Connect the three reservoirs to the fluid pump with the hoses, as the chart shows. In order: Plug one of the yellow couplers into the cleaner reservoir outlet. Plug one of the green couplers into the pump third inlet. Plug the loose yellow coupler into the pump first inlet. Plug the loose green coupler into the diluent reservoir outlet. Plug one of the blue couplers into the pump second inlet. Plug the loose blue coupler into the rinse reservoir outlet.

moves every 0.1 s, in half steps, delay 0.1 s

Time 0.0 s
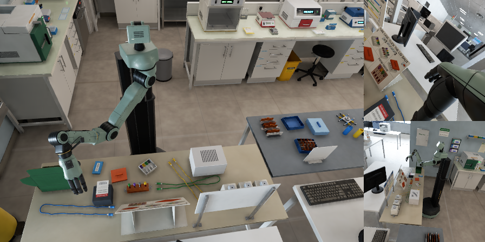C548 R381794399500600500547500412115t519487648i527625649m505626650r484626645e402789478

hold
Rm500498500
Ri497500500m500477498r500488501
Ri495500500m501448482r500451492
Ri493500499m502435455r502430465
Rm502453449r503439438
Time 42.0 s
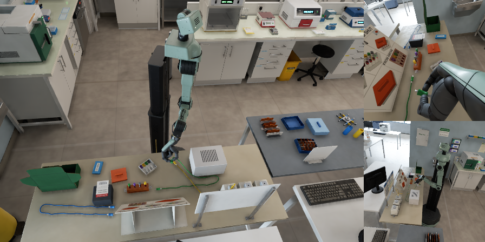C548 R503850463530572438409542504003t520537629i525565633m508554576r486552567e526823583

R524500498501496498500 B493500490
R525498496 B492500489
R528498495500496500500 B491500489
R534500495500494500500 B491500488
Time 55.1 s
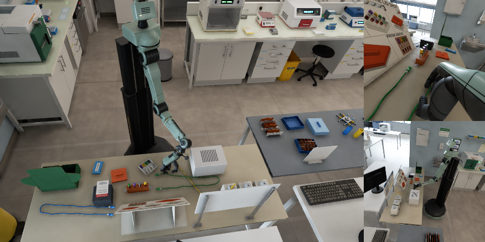C548 R500886461506591459401500485013t522534628i523579630m508553590r487548580e478818561

hold
hold
R489498515500502500500
R479498532
R475502538500504500500
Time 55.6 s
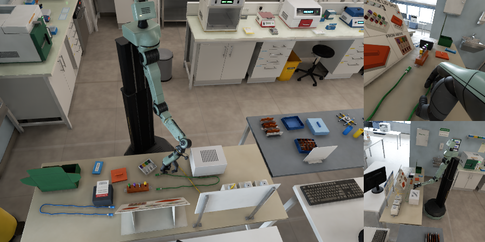C548 R499886462506591459401500485013t522534629i523579630m508553590r487548580e477818562

R476506537
R480520528500504500500
R487534515
R492534497502498501500
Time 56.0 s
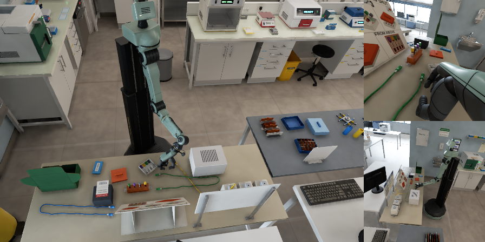C548 R494887469505591459401500488013t522534629i523579630m508553590r487548580e473821569

R500526480502494501500
R503514465500490500500
R504502456500486500500
R503494455500486500500
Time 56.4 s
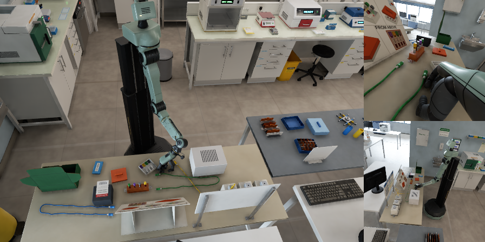C548 R494894466506591460401500484013t522534629i523579630m508553590r487548580e474820566

R503488462500488500500
R501474481498496499500
R496464499498508499500
R493468507500514500500
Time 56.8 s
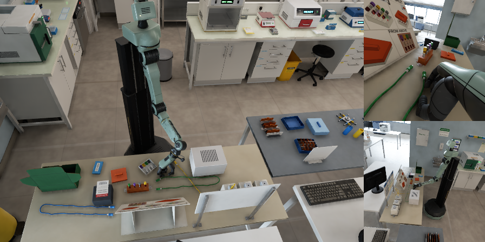C548 R494890458509591461403500476013t522534629i523579630m508553590r487548580e474819563

R494474508500516500500
R494478508500516500500
R494482505500516500500
R492482504502516501500
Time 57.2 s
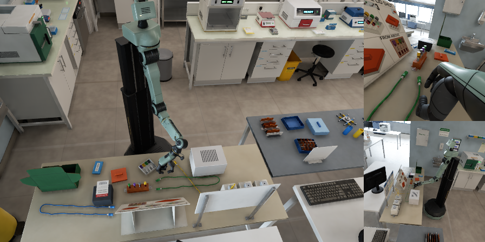C548 R493884460505591460401500488013t522534629i523579630m508553590r487548580e475819563

R494482505502518501500
R494482505500518500500
R493482507500516500500
R493482507500516500500
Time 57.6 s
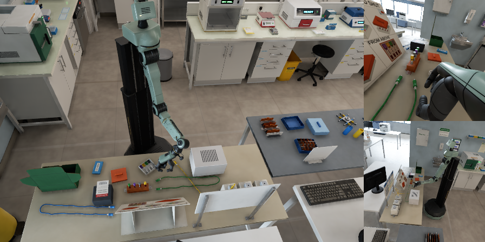C548 R491880461500591459400500501013t522534629i523579630m508553590r487548580e477818560

R493482507500516500500
R494484505502516501500
R495488504502512501500
R497494500500506500500
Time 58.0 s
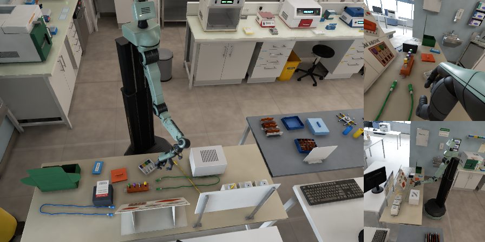C548 R489876463495591460401500513013t522534629i523579630m508553590r487548580e478817558

hold
hold
hold
hold
R497500500
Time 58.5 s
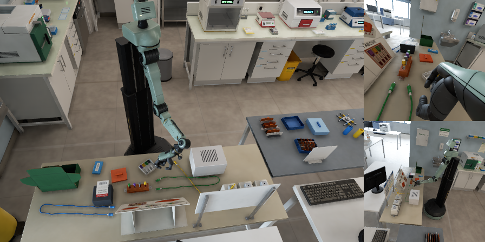C548 R488875463494591460401500516013t522534629i523579630m508553590r487548580e478817558

R492500501500502500500 B502500502
R486500505 B504500505
R485500507 B506500508
R481500509500502500500 B508500511
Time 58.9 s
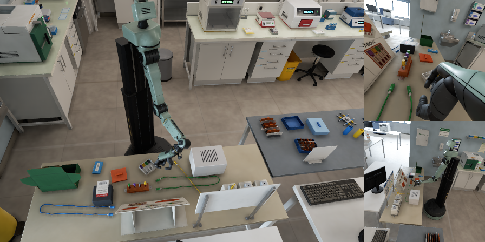C548 R488875463494591460401500516013t522534629i523579630m508553590r487548580e478817558

R476500510500504500500 B510500513
R467500511 B512500515
R460500511499504502500 B513500517
R455500512499506502500 B514500519
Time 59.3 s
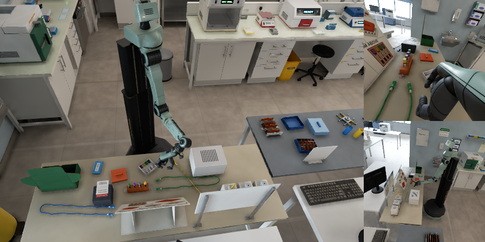C548 R491875464495591460401500513013t522534629i523579630m508553590r487548580e480819559

R450502511502508501500 B514500520
R446500510500508500500 B515500520
R443500511500508500500 B515500520
R443500511500508500500 B516500520
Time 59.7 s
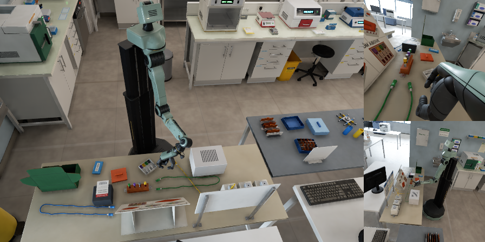C548 R492875464495591460401500513013t522534629i523579630m508553590r487548580e482820560

R444500509499508502500 B515500520
R445500507499508502500 B514500520
R447500509500508503500 B514500519
R450500508502506501500 B513500516
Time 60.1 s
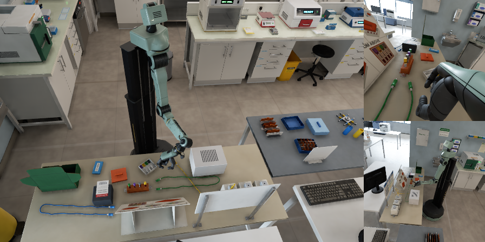C548 R492875464495591460401500513013t522534629i523579630m508553590r487548580e484822562

R453500503500506500500 B511500514
R458500504499508502500 B509500513
R463498503499506502500 B508500510
R469500502500504500500 B506500507
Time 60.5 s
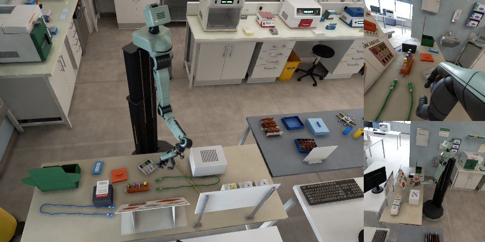C548 R492875463494591460401500513013t522534629i523579630m508553590r487548580e486822562

R476500502500504500500 B504500505
R484500501500504500500
R488500499500504500500
R490500497
